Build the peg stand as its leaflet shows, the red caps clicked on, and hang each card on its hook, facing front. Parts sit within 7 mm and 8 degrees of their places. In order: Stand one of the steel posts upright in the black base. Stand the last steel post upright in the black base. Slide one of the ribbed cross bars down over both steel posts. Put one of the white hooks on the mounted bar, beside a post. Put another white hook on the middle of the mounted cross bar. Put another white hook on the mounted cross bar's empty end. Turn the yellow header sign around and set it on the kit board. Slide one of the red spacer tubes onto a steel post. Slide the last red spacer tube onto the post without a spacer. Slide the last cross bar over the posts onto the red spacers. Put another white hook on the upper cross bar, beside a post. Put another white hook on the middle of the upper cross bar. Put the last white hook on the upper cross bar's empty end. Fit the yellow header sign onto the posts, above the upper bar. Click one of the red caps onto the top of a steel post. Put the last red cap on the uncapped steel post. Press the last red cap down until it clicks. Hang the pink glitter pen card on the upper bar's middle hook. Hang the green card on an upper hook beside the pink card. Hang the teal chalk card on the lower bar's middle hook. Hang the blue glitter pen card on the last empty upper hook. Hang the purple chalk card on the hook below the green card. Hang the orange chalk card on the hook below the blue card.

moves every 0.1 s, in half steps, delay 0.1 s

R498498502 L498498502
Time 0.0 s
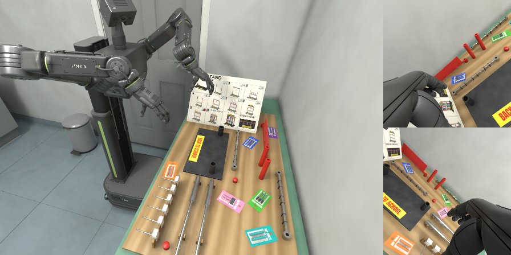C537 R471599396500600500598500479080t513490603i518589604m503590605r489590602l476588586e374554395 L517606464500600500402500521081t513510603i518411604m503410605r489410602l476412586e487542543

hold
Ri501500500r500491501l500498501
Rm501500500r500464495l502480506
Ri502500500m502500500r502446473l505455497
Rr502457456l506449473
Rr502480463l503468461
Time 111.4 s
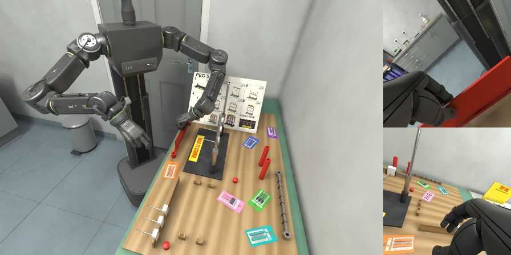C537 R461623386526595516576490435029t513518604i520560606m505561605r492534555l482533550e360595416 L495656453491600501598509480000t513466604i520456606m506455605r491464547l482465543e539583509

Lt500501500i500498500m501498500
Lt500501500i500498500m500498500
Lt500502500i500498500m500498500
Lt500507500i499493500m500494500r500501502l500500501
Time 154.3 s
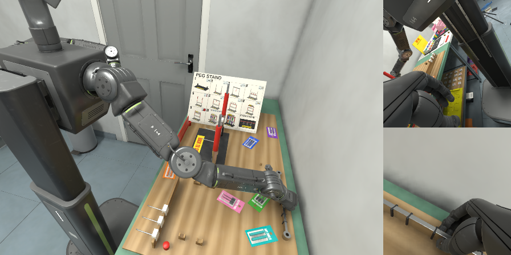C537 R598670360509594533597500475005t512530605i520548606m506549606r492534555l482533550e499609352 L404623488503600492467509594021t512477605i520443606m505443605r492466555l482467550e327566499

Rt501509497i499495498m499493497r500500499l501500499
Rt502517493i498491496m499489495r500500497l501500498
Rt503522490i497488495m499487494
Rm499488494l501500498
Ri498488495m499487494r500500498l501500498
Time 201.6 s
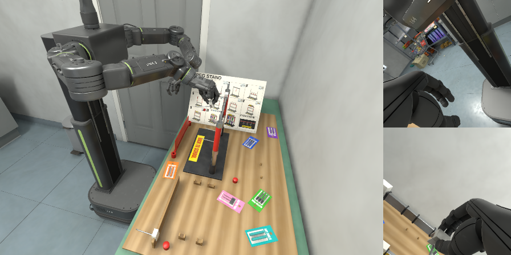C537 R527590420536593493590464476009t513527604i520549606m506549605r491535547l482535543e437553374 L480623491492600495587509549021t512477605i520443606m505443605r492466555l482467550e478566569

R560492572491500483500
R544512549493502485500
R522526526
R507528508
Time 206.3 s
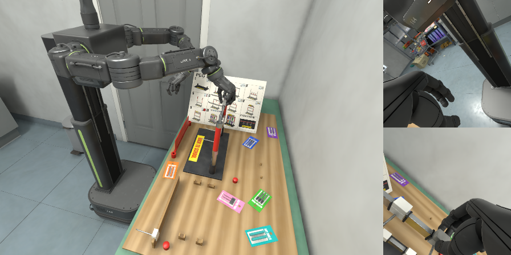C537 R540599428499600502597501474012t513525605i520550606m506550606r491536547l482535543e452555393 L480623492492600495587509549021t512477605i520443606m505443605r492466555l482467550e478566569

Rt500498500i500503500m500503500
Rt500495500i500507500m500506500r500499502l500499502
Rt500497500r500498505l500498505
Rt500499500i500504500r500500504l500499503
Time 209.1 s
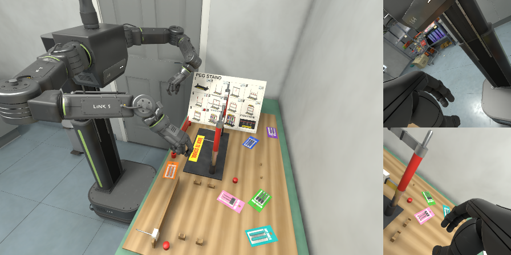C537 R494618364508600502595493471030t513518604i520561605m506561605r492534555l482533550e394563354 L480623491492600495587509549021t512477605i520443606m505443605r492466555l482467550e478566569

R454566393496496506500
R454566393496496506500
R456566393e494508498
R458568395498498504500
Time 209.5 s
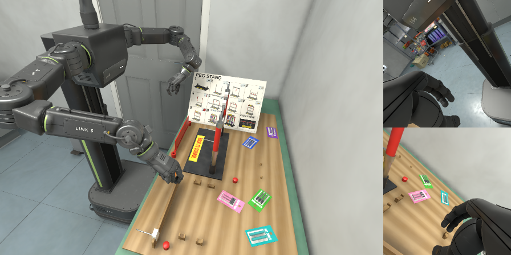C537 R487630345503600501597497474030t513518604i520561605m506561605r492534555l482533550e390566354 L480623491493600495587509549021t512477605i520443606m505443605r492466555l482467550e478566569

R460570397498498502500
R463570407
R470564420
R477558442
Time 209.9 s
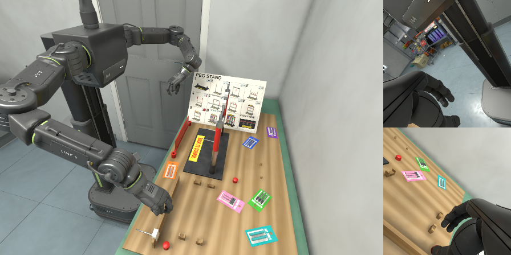C537 R480642328502600501597499475030t513518604i520561605m506561605r492534555l482533550e393569354 L480623491493600495587509549021t512477605i520443606m505443605r492466555l482467550e478566569

R485548463
R493536483
hold
R498506500
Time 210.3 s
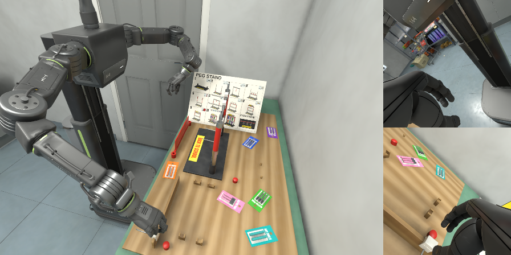C537 R478650321502600501597498475030t513518604i520561605m506561605r492534555l482533550e395572355 L480623491493600495587509549021t512477605i520443606m505443605r492466555l482467550e478566569

hold
R498498502
hold
R498500502t500502500i500498500m500497500
R500510504498500500500t500503500i500499500m500498500
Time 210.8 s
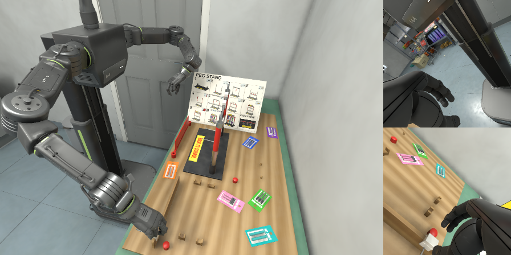C537 R478651321502600500597498475029t513519604i520560605m506561605r492534555l482533550e396573355 L480623491492600495587509549021t512477605i520443606m505443605r492466555l482467550e478566569

R500524506498500498500t500509499i500497500m500496499r500500499l500500499
R500534506t500501500i501500500m500499500r500499500l500500501
R498536504498500498500i500499500
R498530504r500500501
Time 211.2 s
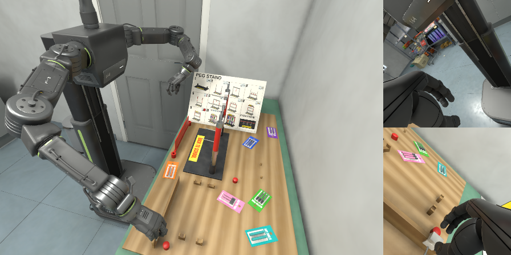C537 R478655321502600499597497475022t513523604i520559605m506558605r492534555l482533550e397574355 L480623491493600495587509549021t512477605i520443606m505443605r492466555l482467550e478566569

R498522502
R500512502
hold
hold
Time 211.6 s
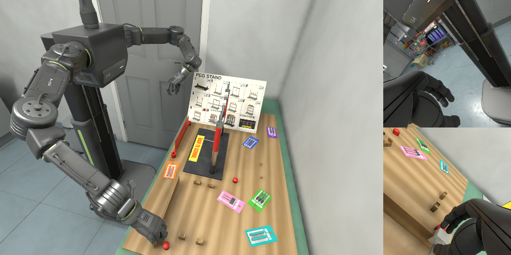C537 R479660321503600499597497475024t513521604i520558605m506558605r492534556l482533550e399577356 L480623491493600495587509549021t512477605i520443606m505443605r492466555l482467550e478566569

Rt500502500i500499500m500497500
Rt500505500i500496500m500495500
Ri500496500m500495500
Rt500504500i500496500m500494500
Rt500504500i500496500m500494500
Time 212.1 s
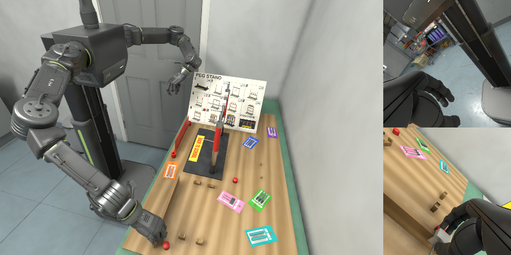C537 R479660321503600499597497475016t513525604i520555605m506553605r492534556l482533550e399577356 L480623491492600495587509549021t512477605i520443606m505443605r492466555l482467550e478566569

Rt500504500i500496500m500494500
Rt500499500i500495500m500499499
Rt500499500i500495500
Rt500505499i500499500m499496499
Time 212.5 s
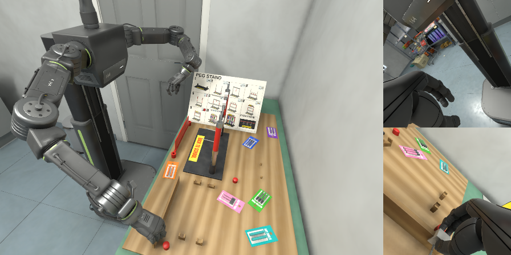C537 R479659321503600499597497475012t513526605i520551606m506551606r492534556l482533550e399577356 L480623491492600495587509549021t512477605i520443606m505443605r492466555l482467550e478566569

Rt501512497i499497498m499492498r500500498l501500498
Rt501517494i499494497m499490496
Rt502517494i499492497m499489495r500500497
Rl500500498
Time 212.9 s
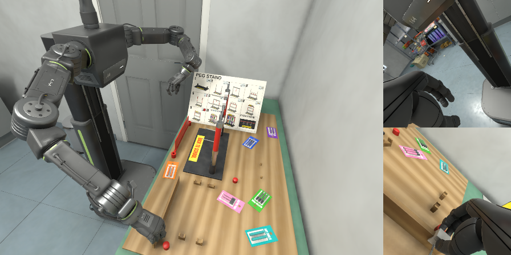C537 R479660321503600499597497475009t513528604i520550605m505550606r492534554l482533549e399577356 L480623491492600495587509549021t512477605i520443606m505443605r492466555l482467550e478566569

Rt501516495m500489495r500500498
Ri498492497r500500498l500500498
Rr500500498l501500498
hold
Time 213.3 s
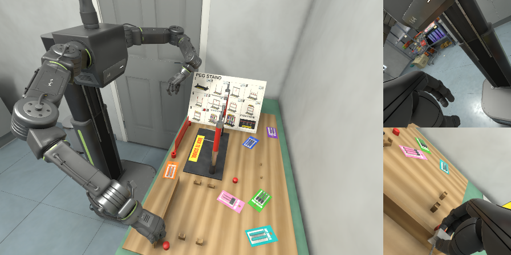C537 R479660321503600499597497475009t513528605i520550605m506550606r492534552l482533547e399577356 L480623491492600495587509549021t512477605i520443606m505443605r492466555l482467550e478566569

Rt501516494r500500498l500501498
hold
R496490502
R496476502r500501498l500500498
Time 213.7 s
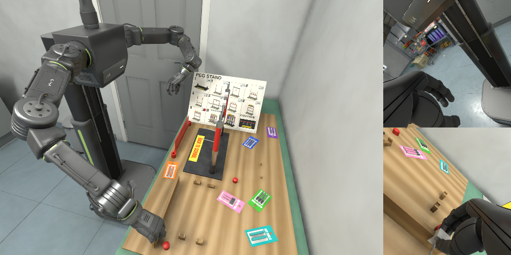C537 R479660321503600499597497475009t513528604i520550605m506550606r492534549l482534545e399577356 L480623491492600495587509549021t512477605i520443606m505443605r492466555l482467550e478566569

R498456506
R503432514e483460491
R510414529500500498500e479452490
R520402551i499494498r500501499l500501500
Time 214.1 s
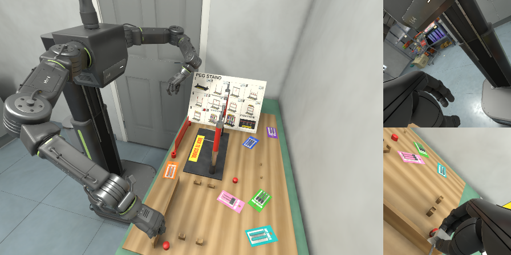C537 R479650323503600499597497475009t513528604i519550605m506549606r492535548l482534543e395571355 L480623491492600495587509549021t512477605i520443606m505443605r492466555l482467550e478566569

R527400568502500496500
R532400580502502496500
R537404585504502494500
R539406589504502494500
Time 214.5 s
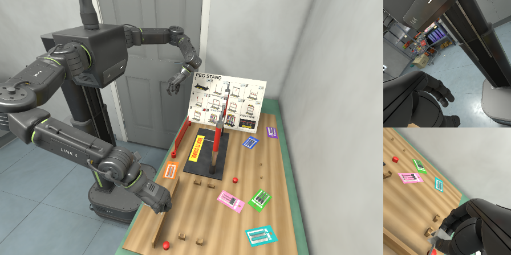C537 R485634335505600499597495474009t513528604i519550605m506549606r492535547l482535543e391565354 L480623491492600495587509549021t512477605i520443606m505443605r492466555l482467550e478567569

R539408591503500492500
R541410593501500492500
R541414593501500492500m499489494r499501500
R543416595501500490500
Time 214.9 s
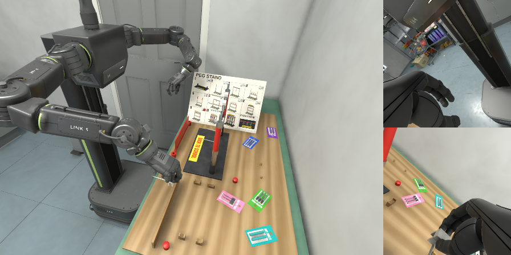C537 R492619350510599500596490474009t513528604i519550605m506549606r492536547l482535543e391563354 L480623491492600495587509549021t512477605i520443606m505443605r492466555l482467550e478567569

R543416595501500490500
R545418595501500490500e545474507
R545420595499502490500
R548422597499502488500
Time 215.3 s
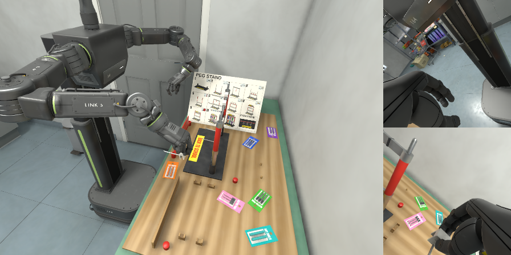C537 R499606364515599501595485474009t513527605i519550605m506549605r491536547l482535543e395560354 L480623491492600495587509549021t512477605i520443606m505443605r492466555l482467550e478567569

R550424599497500486500
R552426598497500484500
R554428598497500484500
R556432598495500482500e576468528
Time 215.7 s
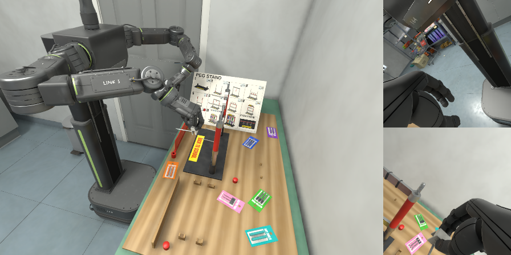C537 R508594380523597499594478473009t513527605i519550605m506549605r491536547l482535543e405556357 L480623491492600495587509549021t512477605i520443606m505443605r492466555l482467550e478567569

R560438600493500483500
R566446601490498481500
R570462599488498479500
R572486597488498477500
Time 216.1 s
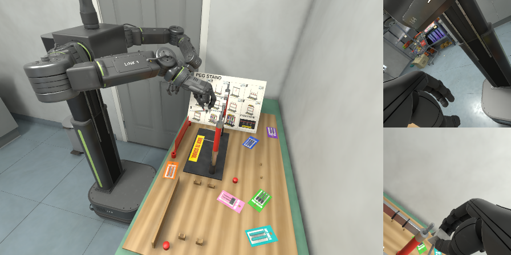C537 R521583399534594494591466475009t513527605i519550605m506549605r491536547l482535543e422550364 L480623491493600495587509549021t512477605i520443606m505443605r492466555l482467550e478566569

R565514583488498479500t500517494i500495498m498489494e582506552
R547542559491500485500
R527556534495500490500
R511554513
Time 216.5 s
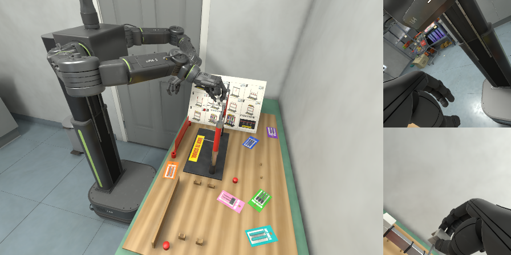C537 R530586410542590489587456477009t513527605i520550605m505549605r491536547l482535543e432551370 L481623492492600495587509549021t512477605i520443606m505443605r492466555l482467550e478566569

R502540504
R498522500
hold
hold
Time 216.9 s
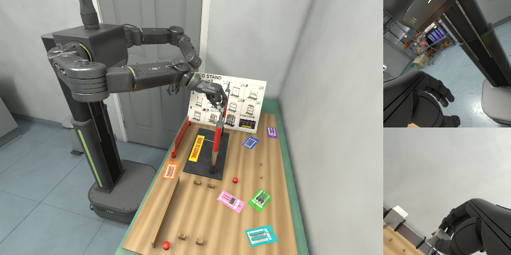C537 R531593411543589489586455477009t513527605i520550605m505549605r491536547l482535543e434555371 L480623491493600495587509549021t512477605i520443606m505443605r492466555l482467550e478566569

hold
hold
R498502500498496500500
R498504498496492502500
R498506498496490502500
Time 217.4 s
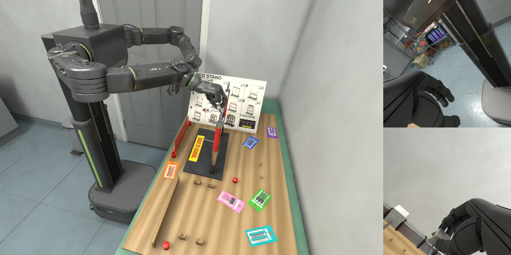C537 R531593411543589489587455479009t513527605i520550605m505549605r491536547l482535543e434555371 L480623491492600495587509549021t512477605i520443606m505443605r492466555l482467550e478566569

R498504498496490502500
R498506498498492502500
R498508500
R500508500500498502500
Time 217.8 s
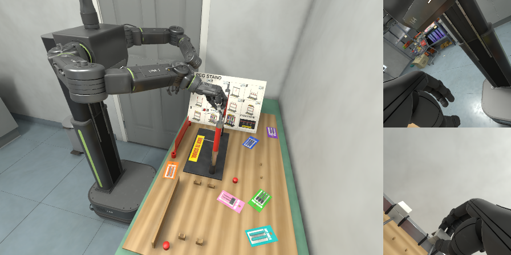C537 R532595410543590489589456484009t513527605i520550605m505549605r491536547l482535543e433556371 L480623491492600495587509549021t512477605i520443606m505443605r492466555l482467550e478566569

R504504500500500504500
R510500497503500516500
R512496495508500529500
R512494497511500537500t499517494i499496499e526466528
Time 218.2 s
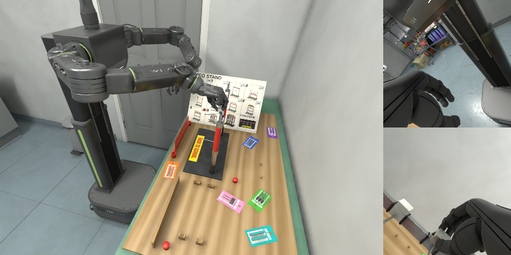C537 R533596410535593491592464484009t513527605i520550605m505549605r491536547l482535543e435554372 L480623491492600495587509549021t512477605i520443606m505443605r492466555l482467550e478566569

R512494497511500541500e531466534
R512496499509500539500
R510500499509500535500
R506506500508500531500
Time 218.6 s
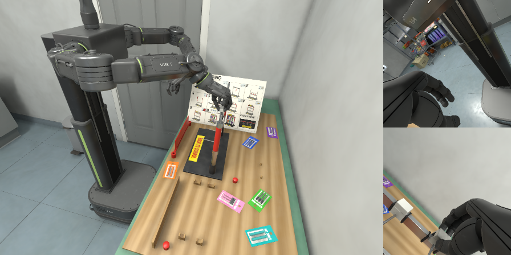C537 R535596409512599497598487482009t513528605i520550605m505549605r491536547l482535543e440550377 L480623492493600495587509549021t512477605i520443606m505443605r492466555l482467550e478566569

R504508500508500525500
R502510500506500522500
R500512500503500514500
R498514500
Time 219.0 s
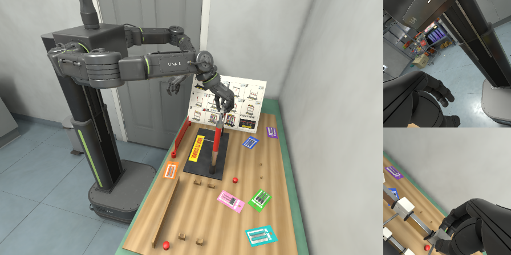C537 R535598409498600501598502482009t513528605i520550605m505549605r491536547l482535543e443550381 L481623491492600495587509549021t512477605i520443606m505443605r492466555l482467550e478566569

R498512500500500504500
hold
hold
hold
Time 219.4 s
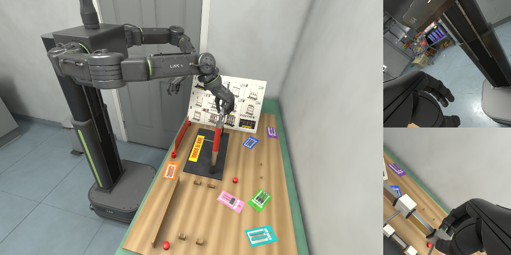C537 R535599410497600501598504482009t513527605i520550605m505549605r491536547l482535543e444551382 L480623492492600495587509549021t512477605i520443606m505443605r492466555l482467550e478566569

Rt499515495m499490495
Rt499506498i500498499m500496498
Rt500499500i500501500m501500500
Rt500499500m500501500
Rt500499500i500502500m500502500
Rt500498500i500503500m500502500
Rt500496500i500505500m500505500
Rt500496500m500506500r500500503l500500502
